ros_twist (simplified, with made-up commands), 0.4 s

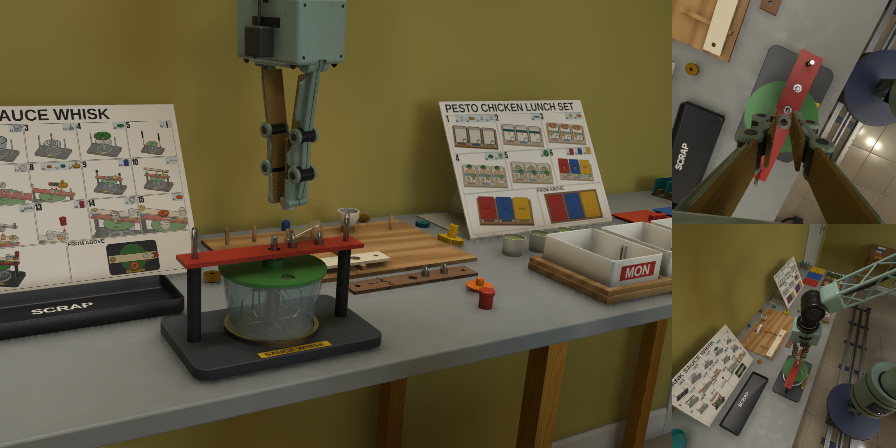R 232 -600 1074, -2 0 -100, -27 96 0, 19. Base. Camera 651 259 1303, -48 -83 -28, -87 48 6

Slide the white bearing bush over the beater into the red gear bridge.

twist: {linear: {x: 0.020, y: 0.003, z: -0.020}, angular: {x: -0.01, y: 0.01, z: -0.01}}
gripper: {position: 0.000}
cmd_vel: {linear: {x: 0.000, y: 0.000}, angular: {z: 0.000}}
